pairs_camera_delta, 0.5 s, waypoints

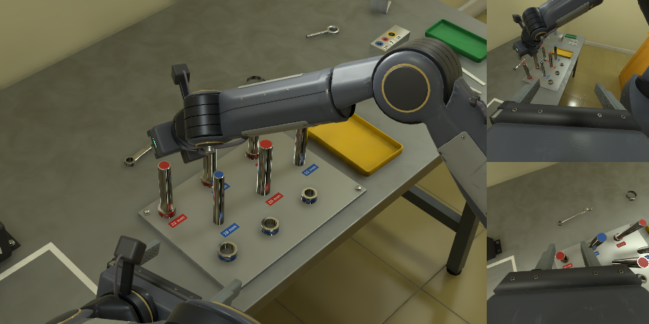R -119 -33 1369, -31 13 94, 89 -30 33, 50. L -65 134 1007, 46 -26 85, 86 37 -36, 110. Camera 1100, 2 -71 -70

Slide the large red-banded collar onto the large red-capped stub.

R: position x=+57 y=-17 z=+77 rotation rx=-8.2 ry=-0.2 rz=-6.7 | L: position x=+1 y=-1 z=+1 rotation rx=+0.0 ry=-0.1 rz=+0.1
